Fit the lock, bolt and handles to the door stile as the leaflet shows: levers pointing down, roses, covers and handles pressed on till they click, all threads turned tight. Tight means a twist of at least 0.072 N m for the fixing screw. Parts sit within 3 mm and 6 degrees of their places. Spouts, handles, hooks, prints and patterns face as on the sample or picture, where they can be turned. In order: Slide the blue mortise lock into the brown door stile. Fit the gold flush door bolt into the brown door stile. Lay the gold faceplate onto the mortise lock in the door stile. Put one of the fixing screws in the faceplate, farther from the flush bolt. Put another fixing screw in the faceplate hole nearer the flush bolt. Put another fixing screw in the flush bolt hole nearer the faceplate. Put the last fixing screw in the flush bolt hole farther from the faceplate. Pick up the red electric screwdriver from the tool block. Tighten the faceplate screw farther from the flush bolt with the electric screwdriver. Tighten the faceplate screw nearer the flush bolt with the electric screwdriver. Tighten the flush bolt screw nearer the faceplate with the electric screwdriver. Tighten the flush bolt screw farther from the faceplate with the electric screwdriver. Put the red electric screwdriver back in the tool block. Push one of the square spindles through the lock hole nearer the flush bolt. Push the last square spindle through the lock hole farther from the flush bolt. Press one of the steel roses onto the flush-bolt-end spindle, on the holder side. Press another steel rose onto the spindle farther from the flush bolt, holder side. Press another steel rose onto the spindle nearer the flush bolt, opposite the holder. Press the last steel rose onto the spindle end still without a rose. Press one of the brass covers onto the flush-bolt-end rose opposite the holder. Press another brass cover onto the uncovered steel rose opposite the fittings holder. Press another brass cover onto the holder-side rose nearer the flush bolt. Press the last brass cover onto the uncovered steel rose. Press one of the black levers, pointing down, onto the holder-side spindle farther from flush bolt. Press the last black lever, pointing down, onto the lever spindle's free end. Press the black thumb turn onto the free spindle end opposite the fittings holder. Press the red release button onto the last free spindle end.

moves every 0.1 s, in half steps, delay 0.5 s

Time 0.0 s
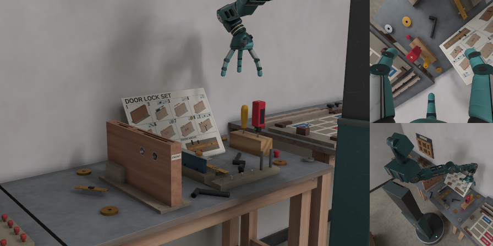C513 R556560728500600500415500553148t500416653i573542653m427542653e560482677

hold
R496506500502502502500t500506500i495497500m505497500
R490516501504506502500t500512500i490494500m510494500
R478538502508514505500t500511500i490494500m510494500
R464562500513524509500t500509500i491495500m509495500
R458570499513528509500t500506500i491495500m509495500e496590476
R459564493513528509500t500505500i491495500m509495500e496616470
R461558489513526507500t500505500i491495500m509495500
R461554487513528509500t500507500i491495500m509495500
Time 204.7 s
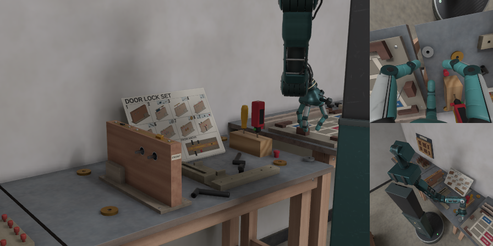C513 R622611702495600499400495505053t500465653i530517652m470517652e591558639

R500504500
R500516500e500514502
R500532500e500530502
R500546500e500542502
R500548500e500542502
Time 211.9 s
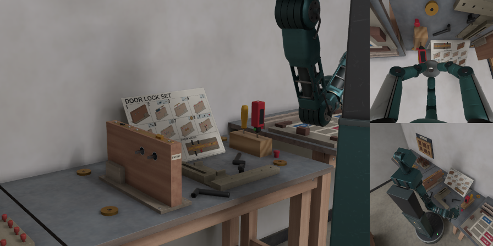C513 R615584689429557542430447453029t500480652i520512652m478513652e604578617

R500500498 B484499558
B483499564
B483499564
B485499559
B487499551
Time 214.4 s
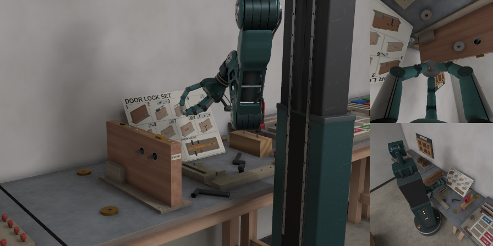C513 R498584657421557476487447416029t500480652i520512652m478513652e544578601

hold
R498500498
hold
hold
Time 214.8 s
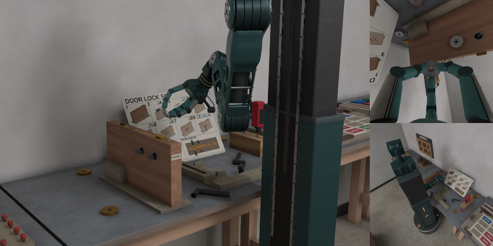C513 R487584649423557471493447415029t500480652i520512652m478513652e537578597

hold
R499504492496500500500 B500500500
R494510478494502500500
R491524455486502503500
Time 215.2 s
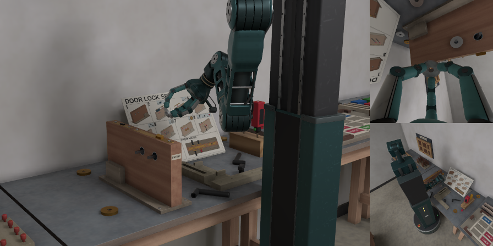C513 R488584650423557471493447416029t500480652i520512652m478513652e537578597

R492536436480502505500
R497546422472500508500
R504554414467498510500
R518564415461494515500
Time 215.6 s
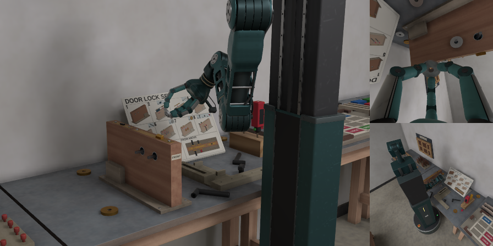C513 R488584650423556471493446416029t500480652i520512652m478513652e537578597

R531566422459490519500
R539562433462484525500
R544554445466482528500
R537540459474484530500
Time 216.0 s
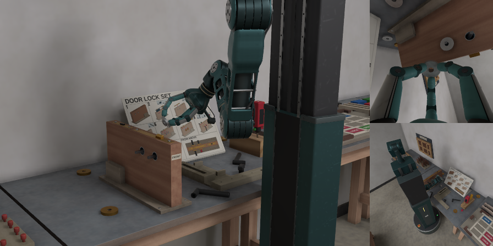C513 R486591638421549465494435424029t500480652i520512652m478513652e538581587

R526526470480488527500
R509514479487492519500
R497508484493496511500
R493502490498498504500
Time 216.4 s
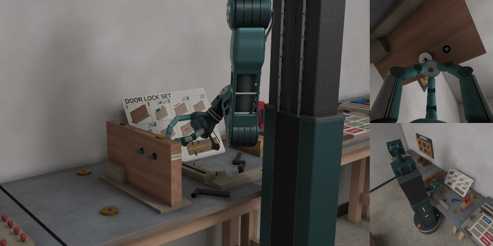C513 R491603621419526448508417445029t500480652i520512652m478513652e541584576

R495500492
hold
R498500498
R498500500
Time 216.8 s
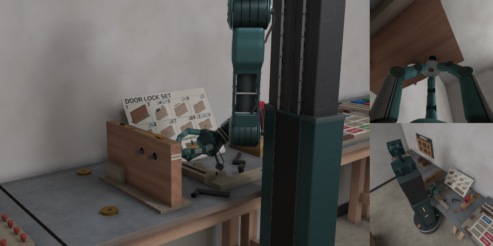C513 R497608614421502439529413460029t500480652i520512652m478513652e542584577

hold
hold
R494500494498500502500
R487502489
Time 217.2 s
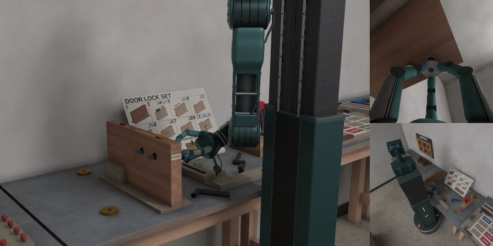C513 R496609612421500438531413461029t500480652i520512652m478513652e542584576

R483502485
R481500483500502500500
R479500483
R479500481
R483500487
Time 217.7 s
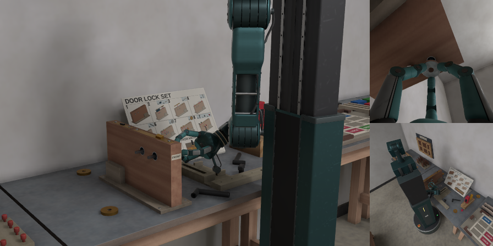C513 R495609611421499438532413461029t500480652i520512652m478513652e542584575

R487500489
R489500491
R489500493
hold
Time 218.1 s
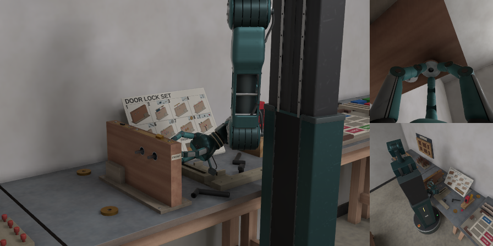C513 R491609608421499439531413461029t500480652i520512652m478513652e541585572

hold
R494500496
R489500493
R485500489
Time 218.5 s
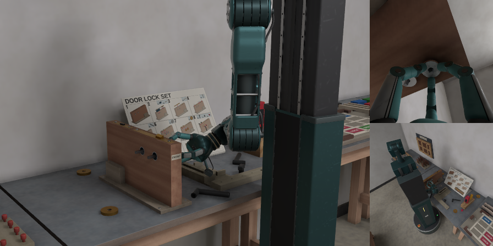C513 R488609606421499439532413461029t500480652i520512652m478513652e541585569

R481500485
R477500482
R473500480
R473500480
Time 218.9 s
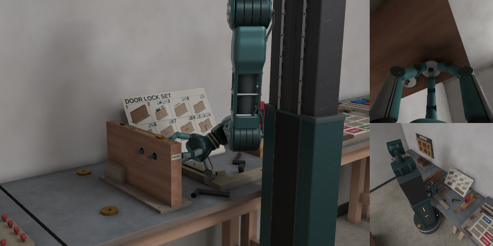C513 R488609606421499439531413461029t500480652i520512652m478513652e541585569

R473500480
hold
hold
R481500487
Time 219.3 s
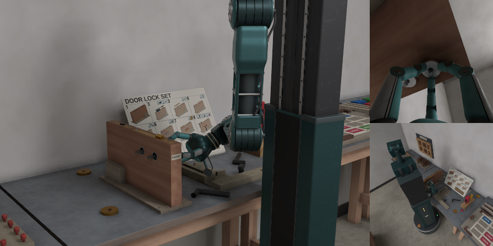C513 R488609605421499439531414461029t500480651i520512651m478513652e541585568

R487500493t500510496
R492500495t500504497i491495496m510494495
R496500498t500494500i502501500m500500499
R496500498t500486501i509505501m492504500
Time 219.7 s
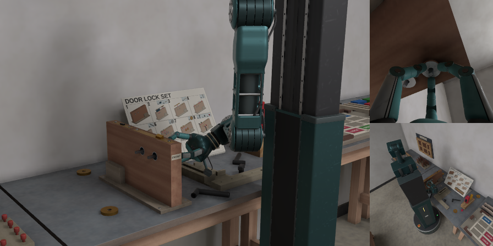C513 R487609605421499439531414461029t500480651i520512651m478513652e541585567

R498502500t500485502i511506502m491505501
R504502502t500489502i511506502
R511500507t500497501i505503501
R521498517i501500500
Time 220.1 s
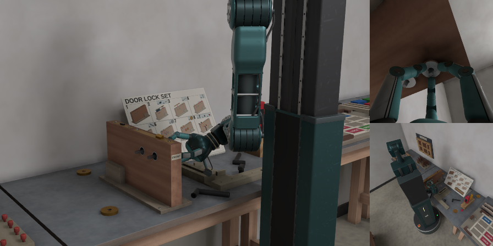C513 R487609605421499439531413461029t500479651i520512651m478513652e541585568

R530498526502500500500t500499500i501500500m499501500
R526486530512498495500
R514470529523498490500
R492440533537498485500
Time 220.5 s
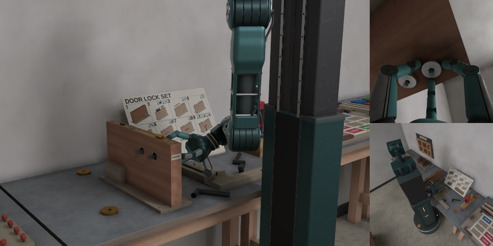C513 R488609606421499439532413461053t500464653i531518653m470517652e541585569

R476416536547498483500
R475402544555498486500
R483400551558498494500
R500402558558496502500
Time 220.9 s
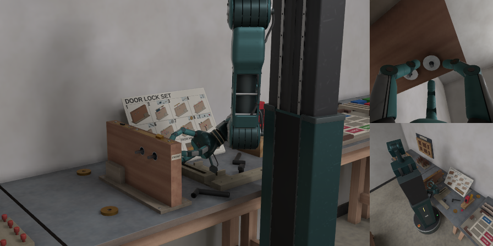C513 R493607611421503438530415457056t500464653i532518653m469518652e541584572

R516406561555494506500
R528416556551496511500
R531430546543496511500
R524450530531498510500
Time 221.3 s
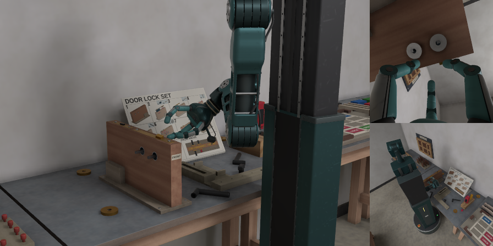C513 R489591619424533444522432430056t500463653i532518653m469518652e540584576

R517468517519498509500
R509486507508498505500
hold
R498500500500500500500
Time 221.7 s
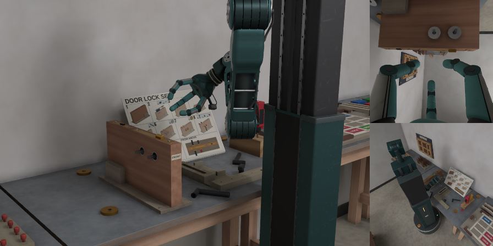C513 R493573631423549458526464410056t500463653i532518653m469518652e541581588

hold
B501500499
B506500489
B514500471
